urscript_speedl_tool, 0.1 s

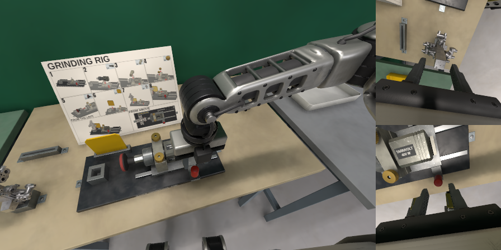R 21 366 183, 0 100 0, 97 0 26, 44. L -481 264 118, 0 100 0, 26 0 -97, 55. Base. Head -5 50. Camera 502, 0 77 64, 100 0 0

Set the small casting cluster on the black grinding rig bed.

speedl(in_tool([0.000, 0.000, 0.000, 0.00, 0.00, 0.00]), a=5) # right
rq_move(153) # right
speedl(in_tool([0.002, 0.009, 0.075, 0.00, -0.01, -0.04]), a=5) # left
rq_move(129) # left
set_base([0.000, 0.000, 0.00])
set_head([0.00, 0.00])
